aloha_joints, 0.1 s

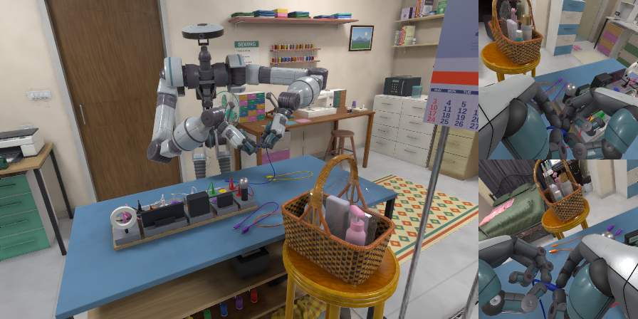R joints 51 14 -38 110 35 -72 79, 675 161 190, -9 80 -60, 97 -7 -23, 0, tips 25 45 134, 28 69 135, 9 56 78. L joints 98 65 -92 111 85 -38 59, 679 178 206, -17 -62 -77, -98 4 19, 0, tips 24 -47 133, 28 -68 136, 9 -54 90. Torso joints 518. Base. Camera 1792 -116 576, -92 16 -35, 19 98 -4
[1.713, 1.130, -1.599, 1.932, 1.492, -0.670, 1.033, 0.00, 0.024, -0.047, 0.133, 0.028, -0.068, 0.136, 0.009, -0.054, 0.090, 0.882, 0.243, -0.670, 1.914, 0.608, -1.261, 1.382, 0.00, 0.025, 0.045, 0.134, 0.028, 0.069, 0.135, 0.009, 0.056, 0.078, 0.518, 0.000, 0.000, 0.000]

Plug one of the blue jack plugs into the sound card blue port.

[1.713, 1.129, -1.600, 1.933, 1.491, -0.670, 1.035, 0.00, 0.025, -0.053, 0.130, 0.029, -0.061, 0.132, 0.009, -0.054, 0.086, 0.883, 0.242, -0.671, 1.912, 0.608, -1.261, 1.383, 0.00, 0.027, 0.050, 0.131, 0.029, 0.063, 0.132, 0.009, 0.056, 0.078, 0.518, 0.000, 0.000, 0.000]
